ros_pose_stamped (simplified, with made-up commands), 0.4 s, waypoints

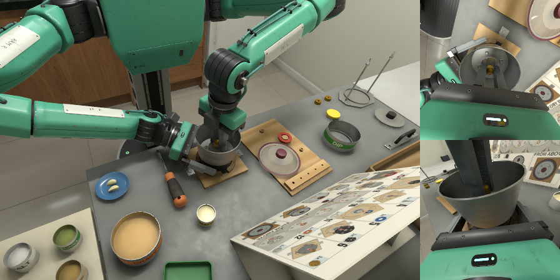R 559 1 38, 63 73 -26, 76 -65 -1, 110. L 559 3 94, 0 0 -100, 95 31 0, 18. Base. Camera 906 -230 550, -58 35 -74, 46 89 6
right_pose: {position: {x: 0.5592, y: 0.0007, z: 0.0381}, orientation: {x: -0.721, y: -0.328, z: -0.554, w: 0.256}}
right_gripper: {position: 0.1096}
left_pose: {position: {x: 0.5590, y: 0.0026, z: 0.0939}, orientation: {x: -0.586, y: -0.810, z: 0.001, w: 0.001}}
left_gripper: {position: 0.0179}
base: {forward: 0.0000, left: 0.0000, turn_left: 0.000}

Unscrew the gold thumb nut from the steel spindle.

right_pose: {position: {x: 0.5592, y: 0.0004, z: 0.0385}, orientation: {x: -0.721, y: -0.328, z: -0.554, w: 0.256}}
left_pose: {position: {x: 0.5583, y: 0.0025, z: 0.0909}, orientation: {x: -0.871, y: -0.492, z: 0.000, w: 0.001}}
left_gripper: {position: 0.0119}
